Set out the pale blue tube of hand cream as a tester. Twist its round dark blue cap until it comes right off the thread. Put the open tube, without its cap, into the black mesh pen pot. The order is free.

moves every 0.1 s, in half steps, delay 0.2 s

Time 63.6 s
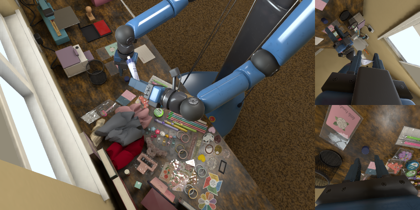C564 R475720397494598483597501475040e543652456 L488669355421526555449423462034e601653368

R509430484460558494507
R509430484457556490500
R509430484457554487500
R509430484456552485500
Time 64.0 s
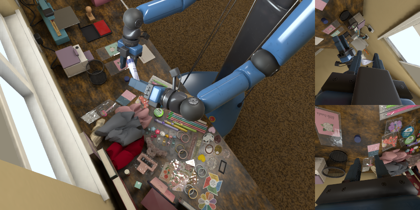C564 R477704393484590460577486437040e552655465 L488669355421526555449423462034e601653368

R509428484454550479500
R509428484454546477500
R508430486454544477500
R510432487451542473500
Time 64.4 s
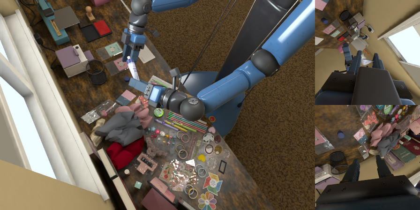C564 R479689390475576440544454423047e560657470 L488669355421526555449423462034e601653368

R510430487450538470500
R510432487451536468500
R510436487452532467500
R509444480456526469500
